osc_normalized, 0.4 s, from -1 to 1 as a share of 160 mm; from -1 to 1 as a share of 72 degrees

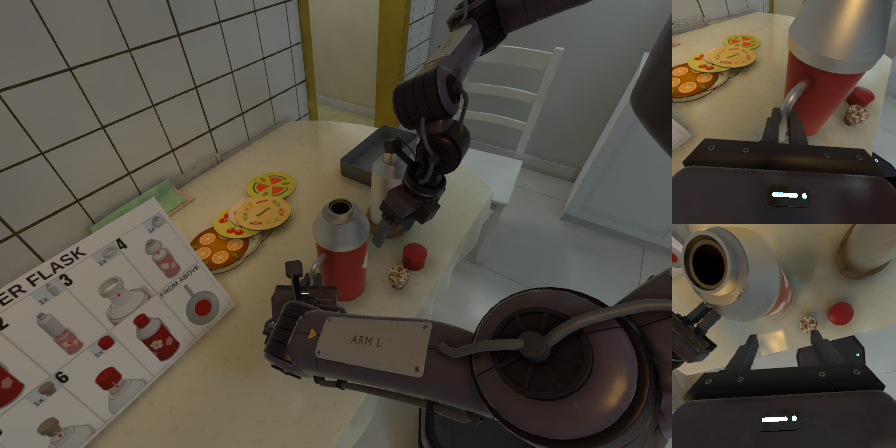R 420 -64 210, 29 -3 -96, -60 -78 -15, 76. L 570 17 127, 13 -87 -47, -99 -15 0, 11. Base. Camera 415 413 689, 17 -70 -70, -98 -20 -4

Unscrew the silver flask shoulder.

[0.150, 0.073, 0.367, 0.073, 0.074, -0.444, -0.37, 0.001, 0.002, 0.000, 0.000, 0.000, 0.000, 1.00, 0.000, 0.000, 0.000]
